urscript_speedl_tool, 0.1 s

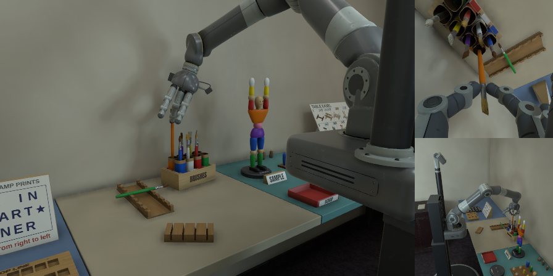R -125 141 1083, -33 94 -9, -1 -10 -99, 8, tips 0 -18 176, 30 112 167, 0 13 178, -30 110 168. Base. Camera 403, 0 20 98, 100 0 0

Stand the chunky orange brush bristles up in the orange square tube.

speedl(in_tool([0.032, -0.010, 0.093, 0.00, 0.00, 0.00]), a=5)
rq_move(255)
set_thumb([0.000, 0.000, 0.000])
set_index([0.000, 0.000, 0.000])
set_middle([0.000, 0.007, 0.009])
set_ring([0.000, 0.000, 0.000])
set_base([0.000, 0.000, 0.00])
